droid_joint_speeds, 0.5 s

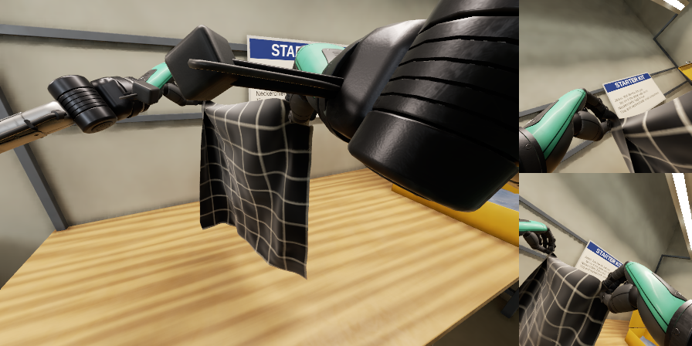R joints 101 30 -56 133 20 -102 74, 458 -17 1285, 80 17 -57, 59 -6 81, 0, tips 14 45 122, 22 55 126, 4 53 124, -13 49 121, -27 51 109. L joints 112 66 -80 106 35 -24 68, 635 195 1306, 81 -38 -45, -46 8 -88, 0, tips 16 -42 123, 21 -57 125, 4 -57 124, -13 -53 121, -28 -55 109. Torso joints 225. Base. Head 5 14. Camera 162 8 1312, 92 8 -38, 9 -100 -1

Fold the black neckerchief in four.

[0.07, -0.05, 0.00, -0.04, 0.04, -0.04, -0.09, 1.00, 0.000, 0.000, 0.000, 0.000, 0.000, 0.000, 0.000, 0.000, 0.000, 0.000, 0.000, 0.000, 0.000, 0.000, 0.000, 0.00, 0.03, -0.02, 0.02, 0.01, 0.01, -0.06, 1.00, 0.000, 0.000, 0.000, 0.000, 0.000, 0.000, 0.000, 0.002, 0.000, 0.000, 0.000, 0.000, 0.000, 0.000, 0.000, 0.000, 0.000, 0.000, 0.000, 0.00, 0.00]
